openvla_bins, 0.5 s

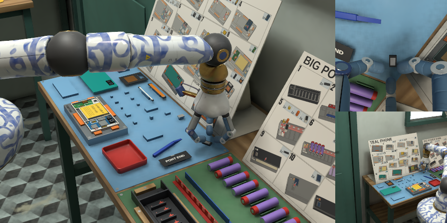R 107 71 1194, 0 85 53, 89 -24 38, 23, tips 0 -20 132, 17 10 133, -17 9 133. Base. Camera 717, 0 -85 -53

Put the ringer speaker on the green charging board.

130 137 135 128 128 128 41 128 128 128 128 128 128 128 128 128 128 128 128
